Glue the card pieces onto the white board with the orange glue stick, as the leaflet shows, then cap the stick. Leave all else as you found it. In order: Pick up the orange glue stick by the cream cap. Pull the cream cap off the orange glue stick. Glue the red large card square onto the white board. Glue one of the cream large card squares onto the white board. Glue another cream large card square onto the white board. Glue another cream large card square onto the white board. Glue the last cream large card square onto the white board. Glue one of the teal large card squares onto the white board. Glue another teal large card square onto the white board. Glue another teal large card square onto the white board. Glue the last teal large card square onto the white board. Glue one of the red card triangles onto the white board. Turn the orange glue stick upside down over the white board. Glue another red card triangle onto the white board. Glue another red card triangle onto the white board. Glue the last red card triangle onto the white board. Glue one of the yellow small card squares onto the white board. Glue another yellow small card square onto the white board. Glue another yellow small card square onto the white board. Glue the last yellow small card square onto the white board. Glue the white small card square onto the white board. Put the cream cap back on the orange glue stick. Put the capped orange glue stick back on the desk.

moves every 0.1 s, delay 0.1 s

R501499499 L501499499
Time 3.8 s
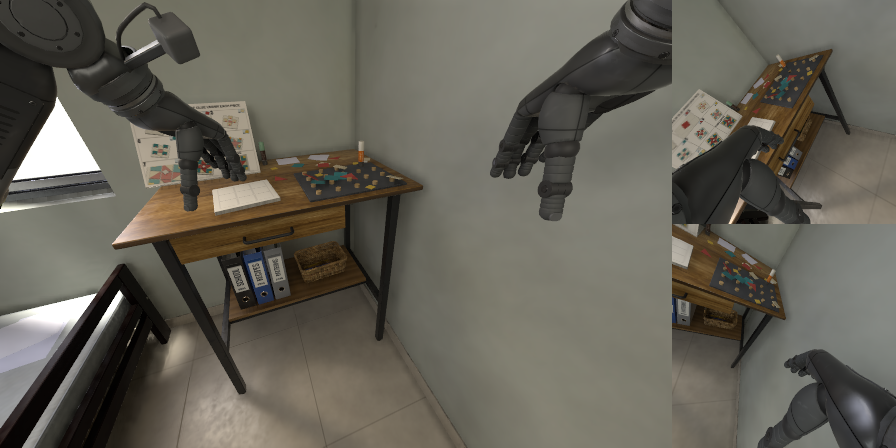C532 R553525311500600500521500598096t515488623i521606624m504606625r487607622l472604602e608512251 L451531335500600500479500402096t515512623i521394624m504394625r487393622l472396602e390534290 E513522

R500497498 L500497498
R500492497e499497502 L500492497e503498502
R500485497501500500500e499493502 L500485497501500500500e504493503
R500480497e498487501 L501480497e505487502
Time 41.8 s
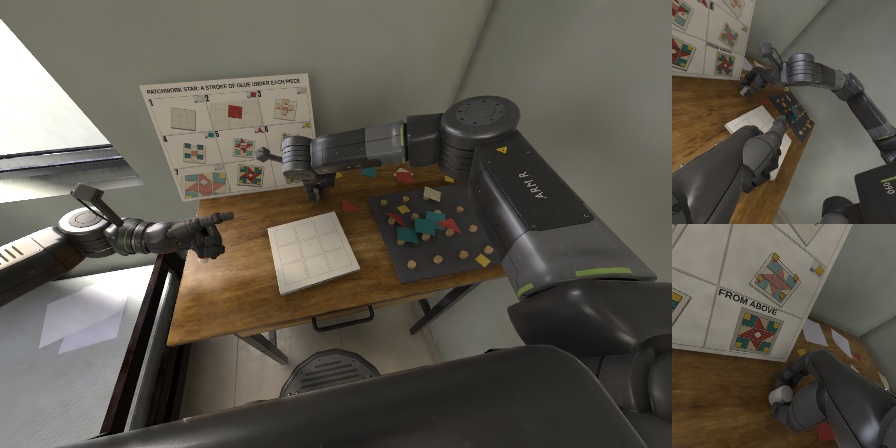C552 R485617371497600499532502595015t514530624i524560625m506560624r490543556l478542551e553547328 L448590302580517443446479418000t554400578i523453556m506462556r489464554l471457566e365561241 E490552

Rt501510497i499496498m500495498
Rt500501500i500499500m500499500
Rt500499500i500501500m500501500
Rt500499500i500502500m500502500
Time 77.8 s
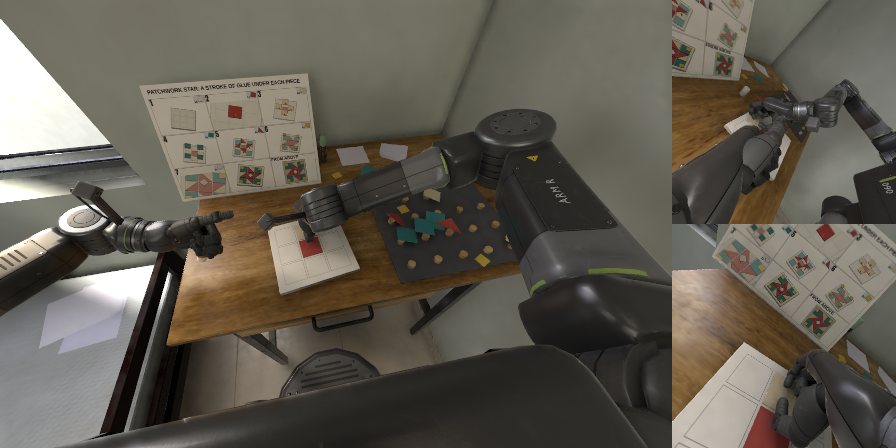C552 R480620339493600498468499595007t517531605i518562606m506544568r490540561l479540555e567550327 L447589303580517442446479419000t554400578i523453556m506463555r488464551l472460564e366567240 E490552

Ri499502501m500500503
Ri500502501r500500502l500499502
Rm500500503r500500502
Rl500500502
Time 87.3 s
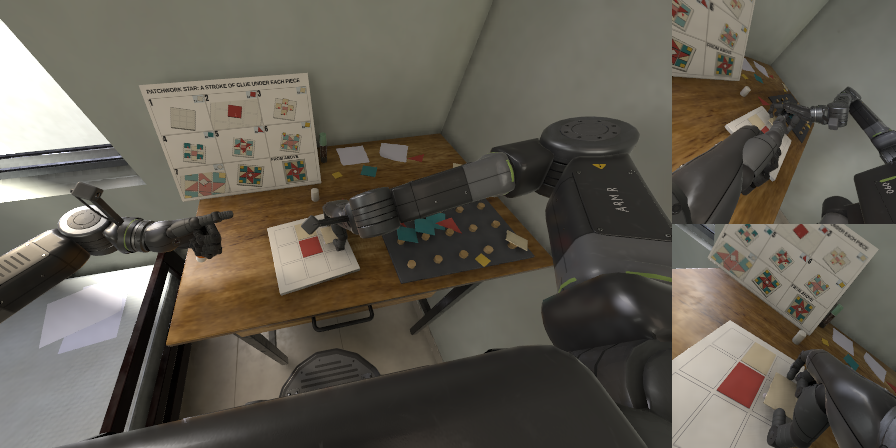C552 R497617331486599497467498594027t516518607i516577608m506544564r490541558l478542552e588552321 L447590303580517443446480418000t554400578i523453556m506463555r488465550l472461563e366571239 E490552

R499507496
hold
R501501499t500503499i501496498r500501499
R502499499t500501500i500499500r500501500
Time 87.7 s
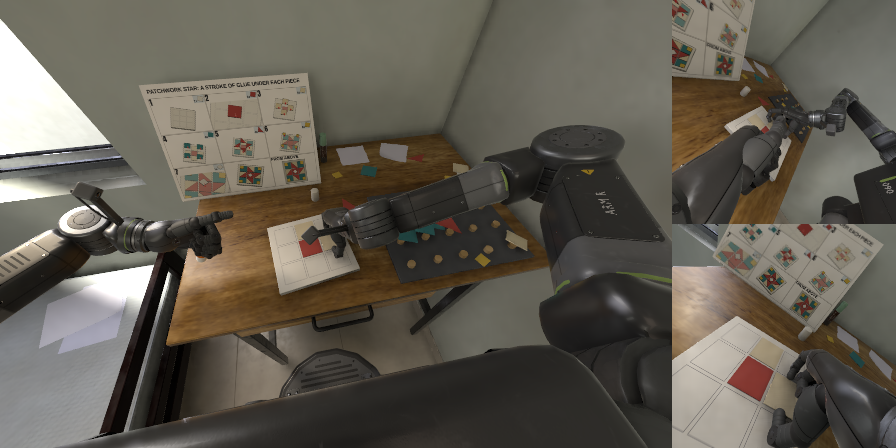C552 R496619330486599497467498594027t516518607i516577608m506544564r490541558l478542552e588553321 L447590303580517443446480418000t554400578i523453556m506463555r488465550l472461563e366571239 E490552

R502498499t500499500i500501500r500499500
R501496499t500498500r500499500
R501496500t500501499i500499499m500500510r500498508l500497507
Rt500504499i500496499m500500508r500499507l500498506
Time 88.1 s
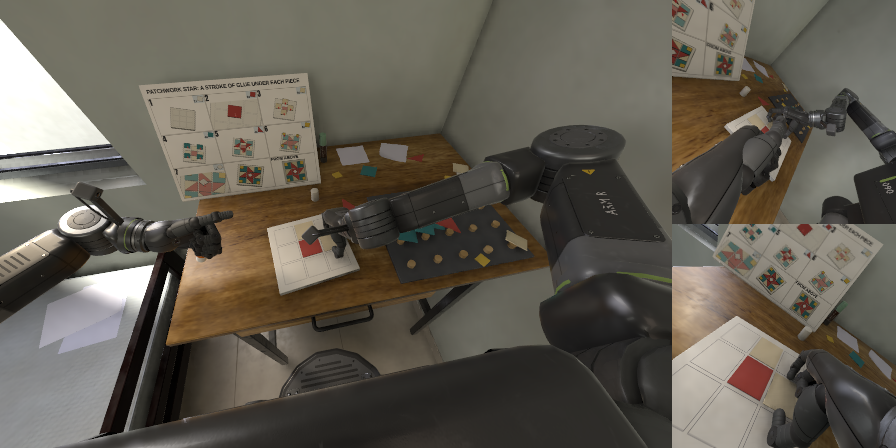C552 R497619330486599497467498594028t516517607i516577608m506544564r490541558l478542552e588553321 L447590303580517443446480418000t554400578i523453556m506463555r488465550l472461563e366571239 E490552

R502498501t500503500i500499500m500500508r500500507l500498506
Rt501507500i501495500
R502499500t501509500i501491500
R501503499t500499500i500498500
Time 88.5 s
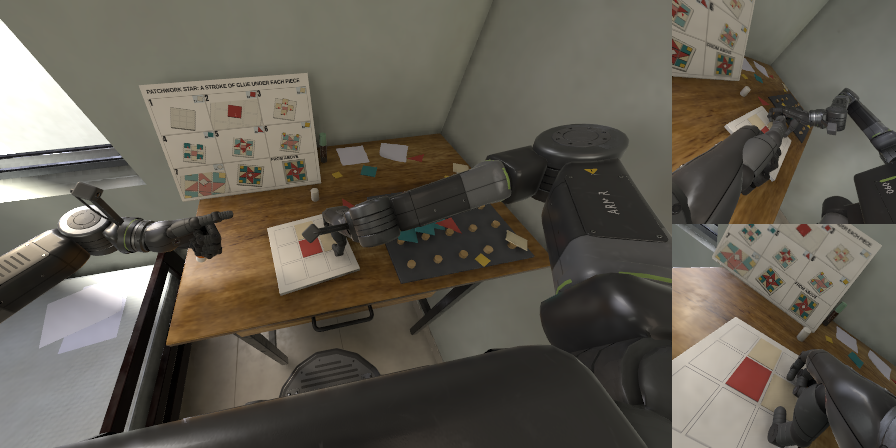C552 R497618330486599497467498594021t517522606i517574608m506543574r490540566l478539559e588552321 L447590303580517443446480418000t554400578i523453556m506463555r488465550l472461563e366571239 E490552

R501506499t500500499i500497499m500500497r500500497l501501498
Rt500498500i500497500m500500501r500500501l501500500
Rt501502500r500500501
Rt500503501i500496501
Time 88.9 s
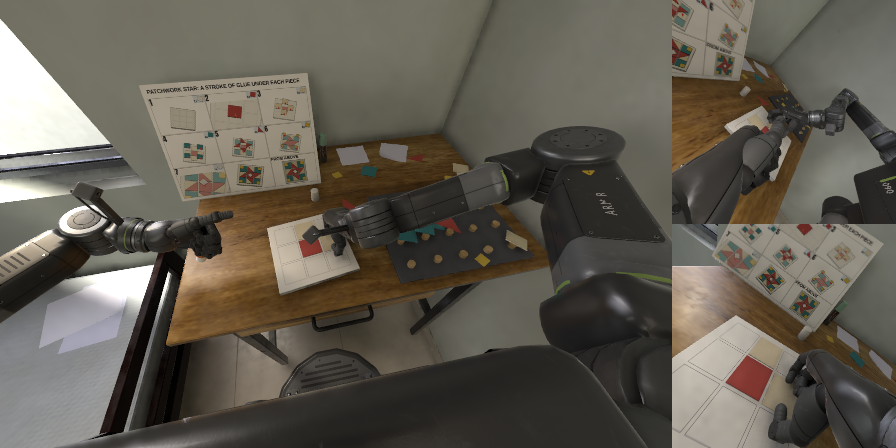C552 R497620330486599497467498594017t517524605i517568607m507543573r490540565l479539559e588553321 L447590303580517443446480418000t554400578i523453556m506463555r488465550l472461563e366571239 E490552

Rt500504501
hold
R501497500t500500501 L510499502500500499500
R501489500t500502500i500496499m500500498r500500499l500500499 L527500506501500496500
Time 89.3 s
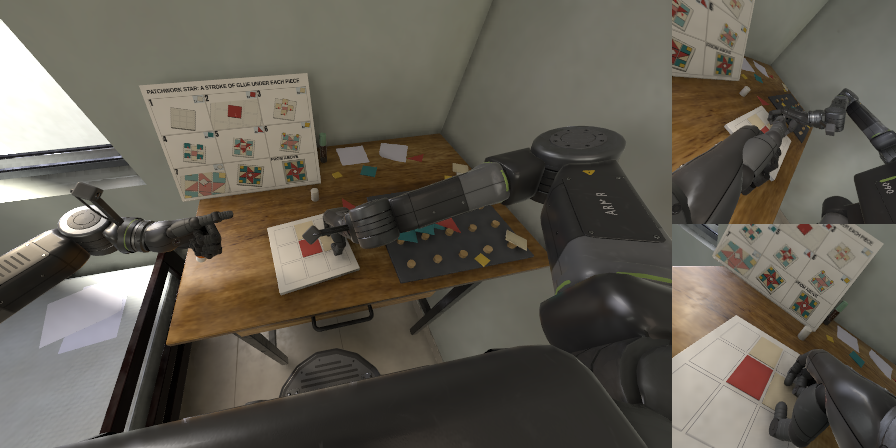C552 R497620330486599497467498594013t517526606i517565608m507543575r490540566l479539559e588553321 L447590303580517443446480418000t554400578i523453556m506463555r488465550l472461563e366571239 E490552

R506481504499501499500t501503499i501496498m500500497r500500497l500500497 L541500508503500494500
R516478511499503497500i501496498m500500497 L547499509504500492500
R529481520498506495500t500501500i500500499 L548498509505500491500
R539485528498509493500t499493503i499508503m500500501r500500501l500500501 L549498509505499490500
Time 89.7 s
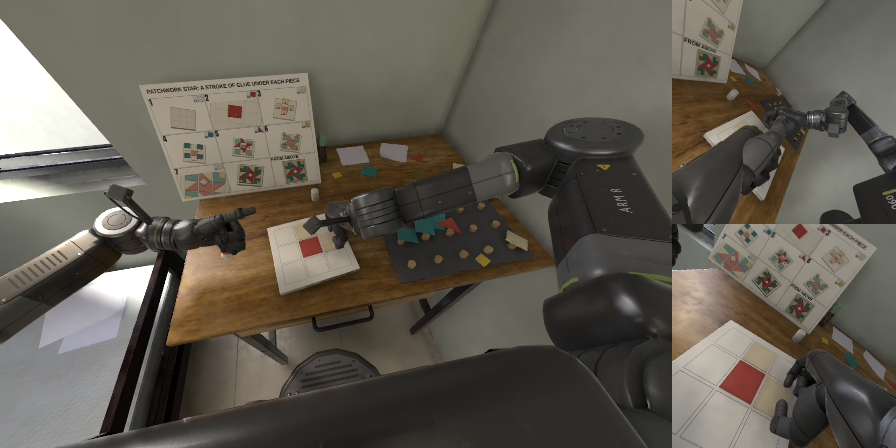C552 R501613333489599496469500595008t518529605i518561606m507543572r490540564l479539557e593547319 L463590306581511443444488418000t554400578i523453556m506463555r488465550l472461563e372581248 E490552

R545489532498510493500t498488504i497516505m500500502r500500502 L548500509505499489500e525535520
R547491533498509493500t498486503i497517504m500500503l500500502 L547501508506499488500e530539519
R547493533498507493500t498489502r500500502l500500502 L541505507506499489500e534542513
R547494533499507493500t499494501r500500501 L532510505505499490500
